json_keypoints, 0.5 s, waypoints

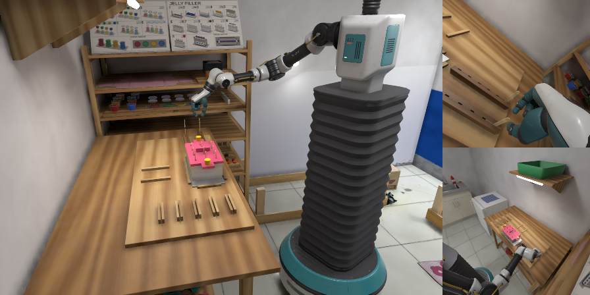R 439 -619 148, 0 0 -100, 91 -42 0, 8, tips 15 30 124, 15 63 126, 6 43 74, -10 40 66, -21 39 60. Base. Camera 1268 723 630, -54 -74 -39, -81 59 -2
{"arm": {"points": [438.4, -618.9, 268.4, 426.3, -613.4, 148.3, 451.6, -625.0, 148.5], "thumb": [14.7, 30.5, 124.3], "index": [15.1, 63.5, 125.5], "middle": [6.4, 43.2, 73.9], "ring": [-10.0, 40.4, 66.0], "little": [-21.4, 39.2, 59.8]}, "base": [0.0, 0.0, 0.000]}

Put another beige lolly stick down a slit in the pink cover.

{"arm": {"points": [439.4, -618.6, 254.1, 430.6, -614.7, 134.0, 449.4, -623.3, 134.2], "thumb": [15.7, 35.5, 124.3], "index": [16.1, 58.5, 125.6], "middle": [6.3, 42.6, 73.6], "ring": [-10.1, 40.5, 65.4], "little": [-21.1, 39.2, 59.8]}, "base": [-0.2, -0.1, 0.000]}
